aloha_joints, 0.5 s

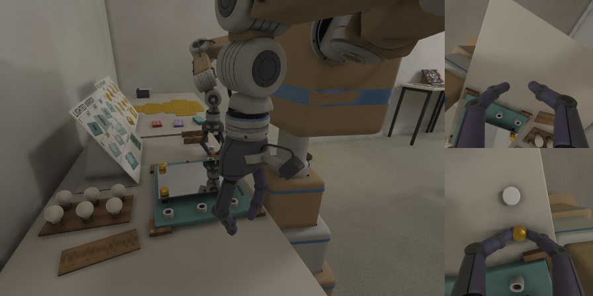R joints 84 31 -123 123 -61 -24 7, 251 -234 16, 0 0 -100, -98 17 0, 20, tips 0 -18 146, 0 19 146. L joints 113 72 -113 140 -84 4 17, 243 382 171, 0 0 -100, 77 64 0, 30, tips 0 24 146, 0 -23 147. Torso joints 548. Base. Camera 309 679 425, -10 -91 -39, -99 10 1
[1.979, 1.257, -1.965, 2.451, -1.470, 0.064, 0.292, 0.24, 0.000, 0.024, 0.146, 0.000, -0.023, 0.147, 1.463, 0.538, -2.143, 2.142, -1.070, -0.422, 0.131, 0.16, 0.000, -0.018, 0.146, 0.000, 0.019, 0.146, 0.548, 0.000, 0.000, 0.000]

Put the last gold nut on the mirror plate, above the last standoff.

[1.976, 1.257, -1.966, 2.450, -1.468, 0.059, 0.291, 0.24, 0.000, 0.024, 0.146, 0.000, -0.023, 0.147, 1.606, 0.484, -2.113, 2.264, -1.134, -0.318, -0.034, 0.04, 0.000, -0.015, 0.144, 0.000, 0.014, 0.145, 0.549, 0.000, 0.000, -0.001]
